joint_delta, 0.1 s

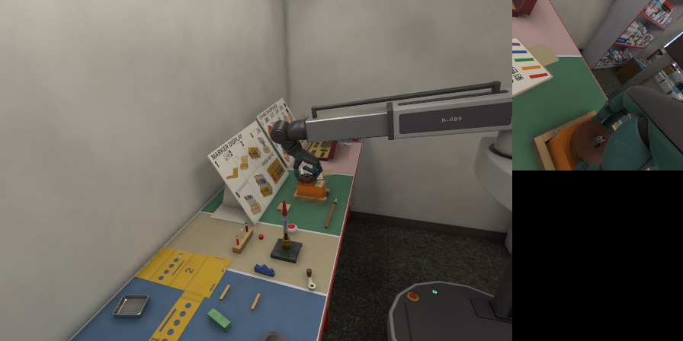R joints 3 82 230 -17 -112 150, 668 -94 888, 5 2 -100, -90 -43 -6, 49, tips 15 14 122, 23 78 123, 6 78 123, -8 29 64, -17 31 57. Torso joints 691. Base. Camera 506 902 1413, 32 -84 -43, -95 -31 -9

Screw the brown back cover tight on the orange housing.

R499500499495503491498t500499500i500501500m500501500r500500501l500499500 B500500500
